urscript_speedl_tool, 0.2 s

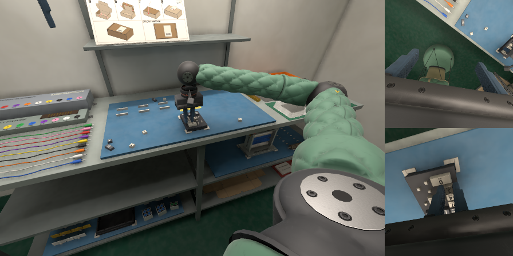R -14 408 605, 0 100 0, -95 -1 -32, 17. L -351 25 375, 0 100 0, 77 0 64, 110. Base. Camera 461, 0 60 80, 100 0 0

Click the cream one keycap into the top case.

speedl(in_tool([0.001, 0.000, 0.001, 0.04, 0.02, 0.00]), a=5) # right
rq_move(181) # right
speedl(in_tool([0.000, 0.000, 0.000, 0.00, 0.00, 0.00]), a=5) # left
rq_move(0) # left
set_base([0.000, 0.000, 0.00])
